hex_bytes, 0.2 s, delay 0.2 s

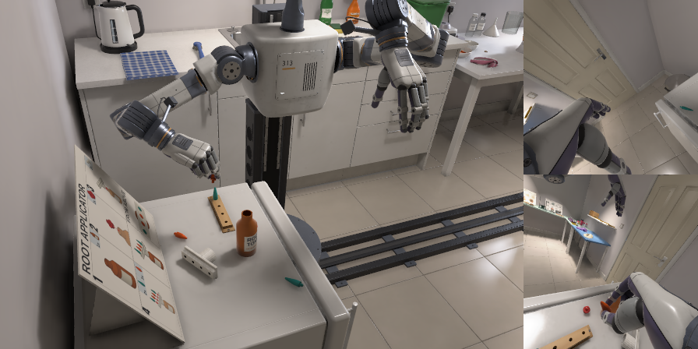R -105 612 871, 40 91 10, 84 -31 -44, 2, tips 15 34 124, 16 58 126, 6 44 66, -10 41 58, -22 41 53. L 293 411 830, 0 100 0, -35 0 94, 96, tips 15 12 123, 21 -106 124, 4 -106 125, -13 -107 122, -28 -104 102. Base. Camera 1638, 2 57 82, 100 -3 0

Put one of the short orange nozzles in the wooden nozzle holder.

7CC7F68CD7A192F971FFF800800800800800800800800800800800800800800800800800800800800800000800800800800800800800800800800800800800800800800800800
